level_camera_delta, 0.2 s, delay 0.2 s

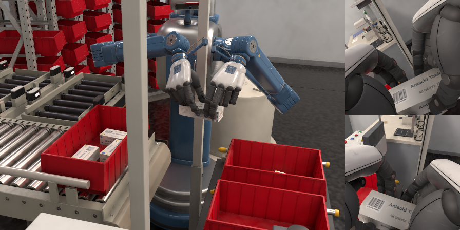R 111 577 1324, 48 86 -19, -37 1 -93, 37, tips 22 26 177, 21 106 178, 9 64 89, -14 61 79, -31 60 72. L 160 584 1302, -21 97 -9, 38 17 91, 56, tips 22 -26 176, 34 -103 178, 9 -104 178, -14 -58 82, -31 -58 74. Camera 926, 0 42 91, 100 -1 0

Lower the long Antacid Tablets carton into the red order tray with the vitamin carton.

R498499500500500500512t500489500i500510500m500499508r500499502l500500504 L500500500500500500485t500489498i499506499m500506499r500498498l500500499
